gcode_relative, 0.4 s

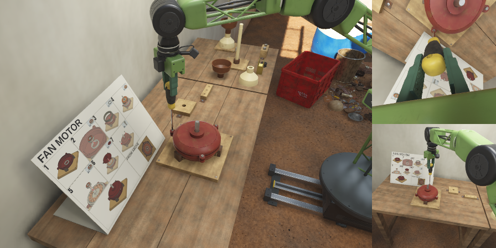R 1126 -15 246, 0 0 -100, -34 94 0, 32. Base. Camera 1228 705 728, -16 -74 -65, -98 21 0

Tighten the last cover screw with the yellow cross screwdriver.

G91 G1 X0.0 Y0.0 Z0.0 A0.1 B-0.1 C-5.7 S0.0
